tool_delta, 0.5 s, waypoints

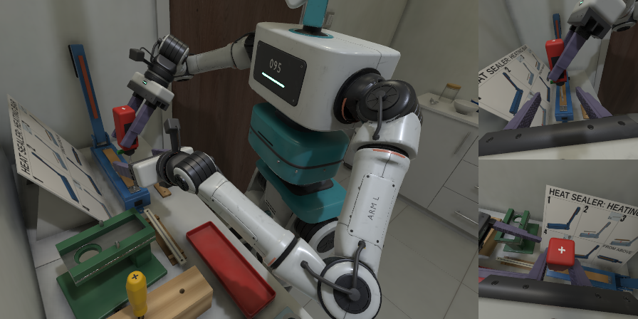R -261 362 593, -44 79 -43, -70 0 71, 42. L -211 394 548, -64 41 65, 71 0 70, 90. Base. Camera 599, 6 55 83, 99 -12 0

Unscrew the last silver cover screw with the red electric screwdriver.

R497613490494500507490 L500500500 B500500500
